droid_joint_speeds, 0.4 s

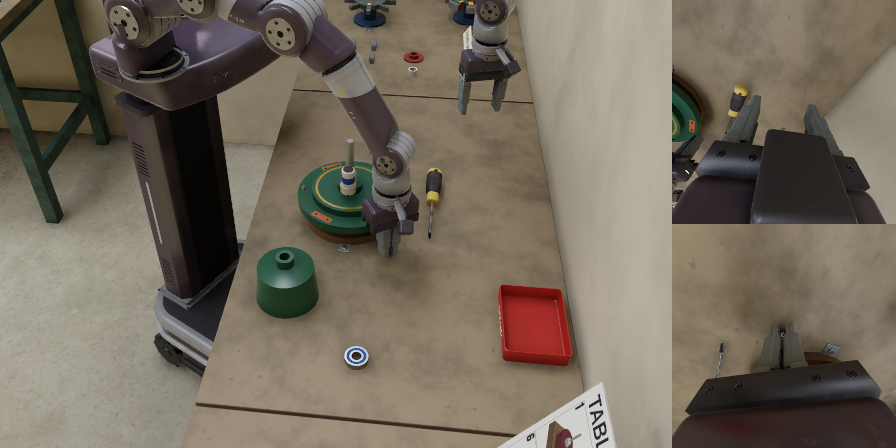R joints -10 64 24 57 0 35 -139, 539 -102 23, -1 0 -100, -51 -86 0, 8. L joints 9 53 2 86 0 39 127, 532 259 153, 0 0 -100, 70 71 0, 64. Torso joints 789. Base. Camera 1015 -925 944, -44 60 -67, 81 58 -1

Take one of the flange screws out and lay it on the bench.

[0.00, 0.01, -0.01, -0.01, 0.00, 0.01, 0.00, 1.00, 0.00, 0.00, 0.00, -0.01, 0.00, 0.01, 0.00, 0.32, 0.000, 0.000, 0.000, 0.000]
